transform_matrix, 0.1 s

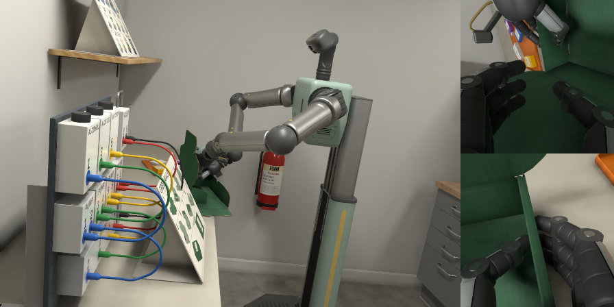R 560 -106 889, 79 6 -61, 11 -99 4, 2, tips 0 -14 142, 23 5 145, 0 6 146, -23 8 146. L 546 10 1001, 25 -84 -49, 13 53 -84, 30, tips 0 27 145, 23 -22 147, 0 -21 147, -23 -21 147. Base. Camera 579 1816 1451, -9 -97 -21, -99 6 13
right matrix: 0.608 0.110 0.787 0.560 0.101 -0.993 0.060 -0.106 0.788 0.043 -0.615 0.889; gripper: 0.002; thumb: 0.000 -0.014 0.142; index: 0.023 0.005 0.145; middle: 0.000 0.006 0.146; ring: -0.023 0.008 0.146
left matrix: -0.961 0.127 0.245 0.546 -0.144 0.528 -0.837 0.010 -0.236 -0.840 -0.490 1.001; gripper: 0.030; thumb: 0.000 0.027 0.145; index: 0.023 -0.022 0.147; middle: 0.000 -0.021 0.147; ring: -0.023 -0.021 0.147
base: 0.000 0.000 0.000

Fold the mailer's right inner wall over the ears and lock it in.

right matrix: 0.622 0.114 0.775 0.557 0.113 -0.992 0.055 -0.108 0.775 0.053 -0.630 0.872; gripper: 0.000; thumb: 0.000 0.012 0.128; index: 0.023 -0.009 0.139; middle: 0.000 -0.011 0.138; ring: -0.023 -0.010 0.138
left matrix: -0.963 0.051 0.264 0.564 -0.202 0.510 -0.836 -0.022 -0.177 -0.859 -0.481 0.988; gripper: 0.021; thumb: 0.000 0.022 0.145; index: 0.023 -0.017 0.147; middle: 0.000 -0.016 0.147; ring: -0.023 -0.016 0.147
